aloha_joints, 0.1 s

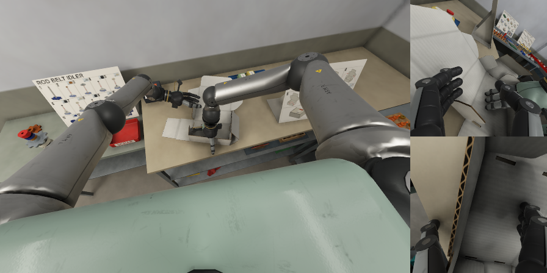R joints 81 24 -112 100 -65 -13 163, 454 -100 12, 1 1 -100, 100 3 1, 126, tips 0 -82 141, 23 80 143, 0 81 143, -23 81 142. L joints 68 4 -89 22 -54 60 135, 633 -66 114, -15 -92 -36, -89 -4 46, 60, tips 0 40 145, 23 -38 147, 0 -38 147, -23 -38 147. Torso joints 839. Base. Head -11 62. Camera 114 -12 696, 46 -9 -88, -18 -98 0
[1.189, 0.061, -1.551, 0.388, -0.951, 1.045, 2.362, 0.48, 0.000, 0.040, 0.145, 0.023, -0.038, 0.147, 0.000, -0.038, 0.147, -0.023, -0.038, 0.147, 1.417, 0.420, -1.960, 1.740, -1.137, -0.220, 2.837, 1.00, 0.000, -0.082, 0.141, 0.023, 0.080, 0.143, 0.000, 0.081, 0.143, -0.023, 0.081, 0.142, 0.839, 0.000, 0.000, 0.000, -0.185, 1.080]

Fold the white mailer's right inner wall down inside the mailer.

[1.189, 0.054, -1.566, 0.375, -0.929, 1.057, 2.380, 0.48, 0.000, 0.040, 0.145, 0.023, -0.039, 0.146, 0.000, -0.038, 0.147, -0.023, -0.038, 0.147, 1.397, 0.390, -1.965, 1.641, -1.149, -0.114, 2.770, 1.00, 0.000, -0.081, 0.142, 0.023, 0.075, 0.145, 0.000, 0.074, 0.146, -0.023, 0.073, 0.146, 0.837, 0.000, 0.000, 0.000, -0.186, 1.080]
